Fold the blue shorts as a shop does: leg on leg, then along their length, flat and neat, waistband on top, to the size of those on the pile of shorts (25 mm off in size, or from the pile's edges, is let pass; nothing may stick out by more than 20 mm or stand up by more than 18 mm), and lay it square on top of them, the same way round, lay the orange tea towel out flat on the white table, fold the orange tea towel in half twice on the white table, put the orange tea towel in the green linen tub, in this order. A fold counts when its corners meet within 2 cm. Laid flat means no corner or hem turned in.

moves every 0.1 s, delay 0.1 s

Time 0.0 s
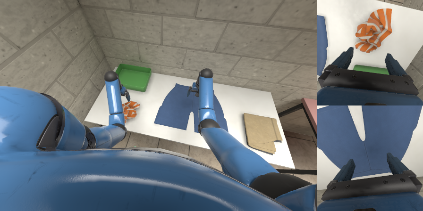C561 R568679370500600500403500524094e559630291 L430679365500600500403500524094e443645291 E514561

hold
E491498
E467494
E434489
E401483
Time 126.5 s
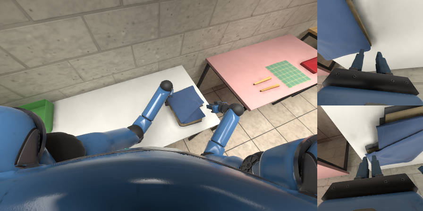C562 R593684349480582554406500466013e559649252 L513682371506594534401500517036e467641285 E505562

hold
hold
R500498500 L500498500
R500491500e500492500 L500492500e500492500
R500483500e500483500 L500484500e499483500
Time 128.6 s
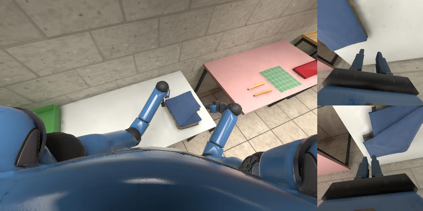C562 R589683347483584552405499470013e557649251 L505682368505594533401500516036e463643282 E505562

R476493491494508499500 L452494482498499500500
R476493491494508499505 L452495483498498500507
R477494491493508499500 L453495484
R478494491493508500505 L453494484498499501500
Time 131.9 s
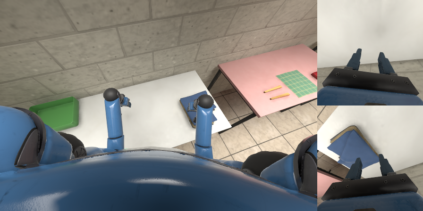C562 R557674335502597526400500509051e555650247 L440674345503597526400501509050e447650258 E505562

B485541515
B485543516
B485544516
B484546516
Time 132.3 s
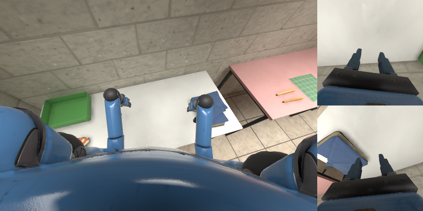C562 R557674335502597526400500509051e555650247 L440674345503597526400501509050e447650258 E505562

B483548517
B482548518
B482549518
L500499499 B482550518
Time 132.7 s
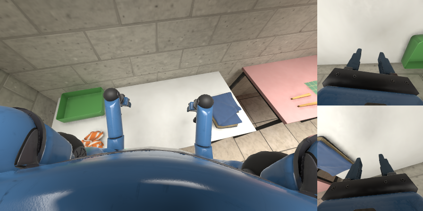C562 R557674335503597526400500509051e556650247 L440674345503597526400501509050e448650258 E505562

B482551518
B482551518
B482551518
B482551518
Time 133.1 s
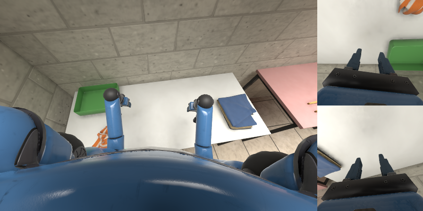C562 R557674335503597526400500509051e556650247 L440674345503597526400501509050e448650258 E505562

B481551518
B482550518
B482549518
B483548518
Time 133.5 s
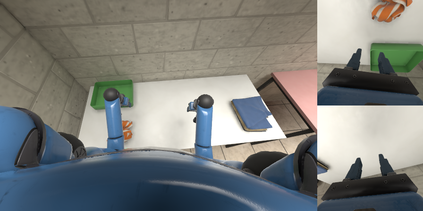C562 R557674335503597526400500509051e556650247 L440674345503596526400501509050e448650258 E505562

B483547517
B484545516
B484543516
B485542515
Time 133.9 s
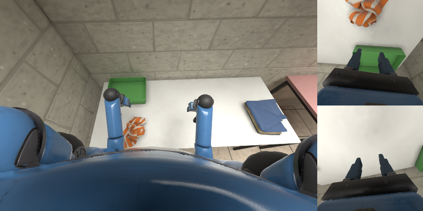C562 R557674335503597526400500509051e556650247 L440674345503597526400501509050e448650258 E505562

B486540514
B487538514
B488535513
B488533511
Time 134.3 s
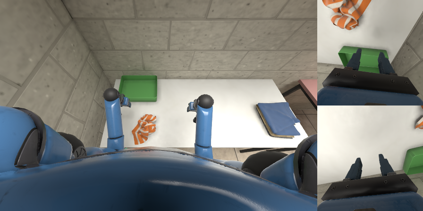C562 R557674335503597526400500509051e555650247 L440674345503596526400501509050e447650258 E505562

B489530510
B491527510
B492524509
B492521508
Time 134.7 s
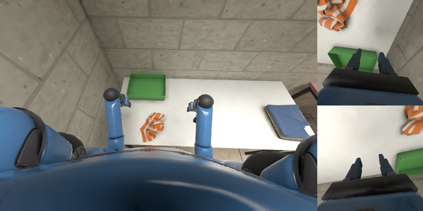C562 R557674335503597526400500509051e555650247 L440674345503596526400501509050e447650258 E505562

B493518507
B495515505
B496512504
B497509503
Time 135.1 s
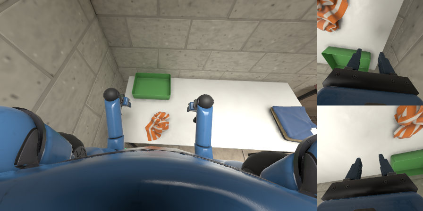C562 R557674335503597526400500509051e554650247 L440674345503596526400501509050e446650258 E505562

B499505502
hold
hold
hold
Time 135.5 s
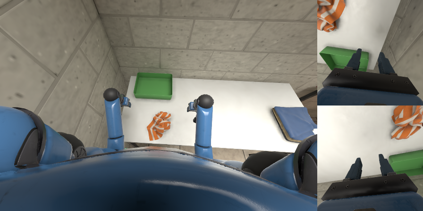C562 R557674335503597526400500509051e553650247 L440674345503596526400501509050e445650257 E505562

hold
hold
hold
hold
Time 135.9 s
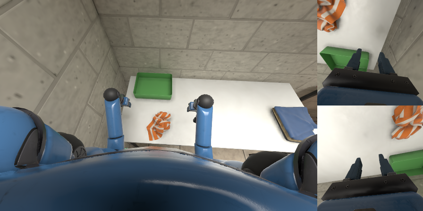C562 R557674335502597526400500509051e553650247 L440674345503597526400501509050e445650257 E505562

hold
hold
L504502496499495500500
L507505491498490499496
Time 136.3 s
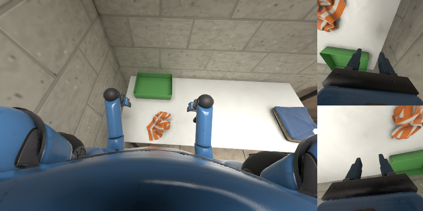C562 R557674335502597526400500509051e553650247 L440674345503597526400501508050e445650257 E505562

L510508487497486499500
L512511485497483499494
L513512485497482499500
L514512484496482499500
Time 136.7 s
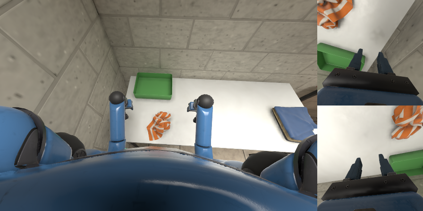C562 R557674335503597526400500509051e553650247 L445678339499598522401502485044e445650253 E505562

L514512484496482498500
L513513484496482498495
L513513484496482499500
L514513484497482499500
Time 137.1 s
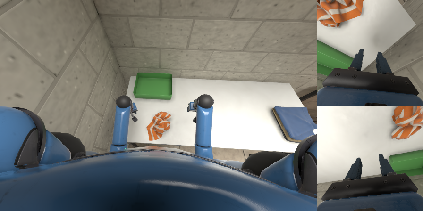C562 R557674335503597526400500509051e553650247 L451684332495599515409502458039e445650248 E505562

L514513484497482498500
L514513484496482498497
L514514484496482498500
L514515484497481498500
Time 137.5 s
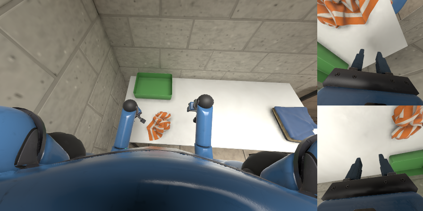C562 R557674335503597526400500509051e553650247 L457690325494599508424500435036e444650245 E505562

L514515484499481498500
L514515485499482498500
L514515485499482498500
L514516484500481498500
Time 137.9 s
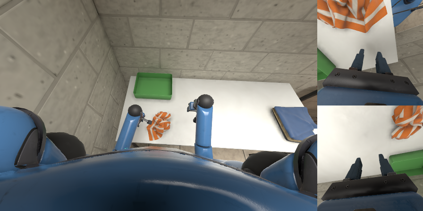C562 R557674335503597526400500509051e553650247 L463697318494600504446500416036e442649241 E505562

L514517484500481498500
L515517485499482498500
L515517485499482498500
L514518484500481498500
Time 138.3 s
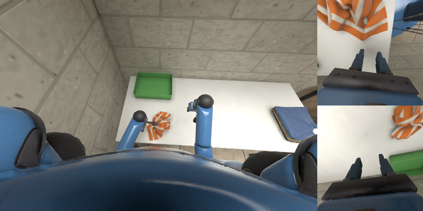C562 R557674335503597526400500509051e553650247 L470704311496600502472501404036e439649238 E505562

L514519484500481498500
L514518485500482498500
L513517486500483498500
L512516487499485498500
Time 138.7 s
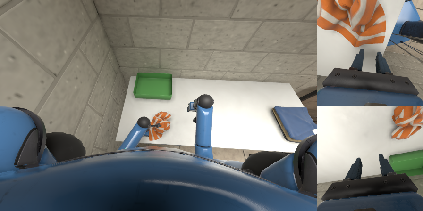C562 R557674335503597526400500509051e553650247 L476713305498600501501501400036e436648236 E505562

L510512490499488498500
L507509493500491498500
L503505496
L501501498500499500500
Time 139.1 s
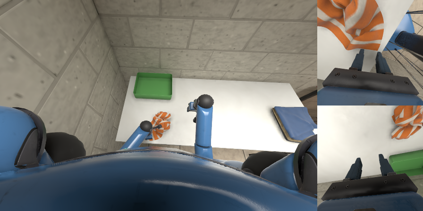C562 R557674335502597526400500509051e553650247 L479718300500600500517500402036e434648236 E505562

hold
hold
L500500501
L501502502
L502503502
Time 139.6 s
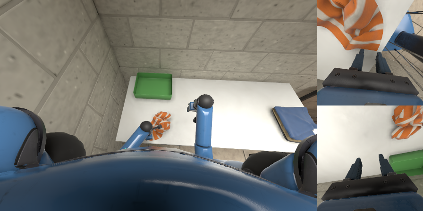C562 R557674335502597526400500509051e553650247 L480718300500600500517500402036e434648236 E505562

L503504502
L503504502
L502504502
L502504502
